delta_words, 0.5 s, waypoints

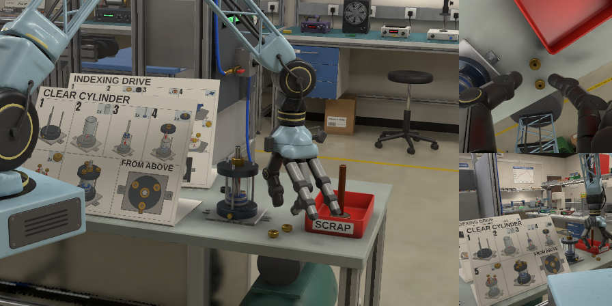R 139 531 1602, -1 100 0, 55 0 -83, 38, tips 0 -32 176, 30 125 157, 0 30 178, -30 125 157. Camera 602, 1 26 97, 100 -2 0

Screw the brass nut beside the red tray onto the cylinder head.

R right 3 down 29 away 3 cw 1 open 1t500501500i500501500m500498500r500501500
